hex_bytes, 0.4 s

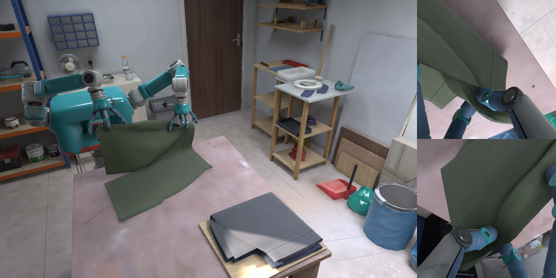R -451 526 1081, 22 91 -35, 48 -42 -77, 1, tips 0 5 119, 75 0 121, 0 20 121, -75 0 122. L -149 623 1276, 0 100 0, -53 0 85, 0, tips 0 -5 119, 76 0 121, 0 -19 120, -76 0 121. Base. Camera 1659, -2 48 88, 100 4 0

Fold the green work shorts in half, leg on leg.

6C06BF7647F77B88A3FFF80080080080080080080080080080080080093B8568068097FA8B3FFF8008008008008008008008008008008008009597DC8D5
